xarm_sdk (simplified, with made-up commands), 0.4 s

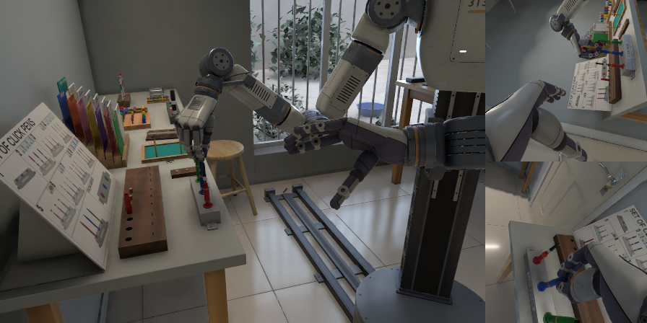R 382 -604 136, 2 -4 -100, 99 -10 2, 5, tips 16 35 125, 24 55 125, 6 55 125, -10 41 60, -21 40 55. L 563 -298 208, 48 -71 -52, 51 71 -49, 96, tips 15 12 123, 21 -106 124, 4 -106 125, -13 -107 122, -28 -104 102. Base. Camera 1085 -207 453, -85 -35 -39, -36 93 -4
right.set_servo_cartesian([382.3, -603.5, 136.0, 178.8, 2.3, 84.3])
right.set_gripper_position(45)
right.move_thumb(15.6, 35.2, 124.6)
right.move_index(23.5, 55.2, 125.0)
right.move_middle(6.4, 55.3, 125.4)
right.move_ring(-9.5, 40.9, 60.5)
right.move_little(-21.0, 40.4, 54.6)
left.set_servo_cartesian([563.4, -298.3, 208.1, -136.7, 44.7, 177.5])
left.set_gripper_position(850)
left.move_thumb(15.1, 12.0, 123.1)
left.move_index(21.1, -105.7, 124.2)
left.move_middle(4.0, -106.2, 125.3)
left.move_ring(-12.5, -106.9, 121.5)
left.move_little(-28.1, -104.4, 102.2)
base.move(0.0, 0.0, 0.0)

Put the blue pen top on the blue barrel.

right.set_servo_cartesian([382.4, -604.2, 129.7, 178.9, 2.3, 91.7])
right.set_gripper_position(0)
right.move_thumb(15.4, 40.2, 123.3)
right.move_index(23.4, 53.1, 124.8)
right.move_middle(6.1, 52.2, 124.1)
right.move_ring(-9.6, 40.9, 60.3)
right.move_little(-20.6, 40.5, 54.5)
left.set_servo_cartesian([563.4, -298.5, 208.1, -136.7, 44.7, 177.5])
base.move(0.1, 0.1, 0.0)
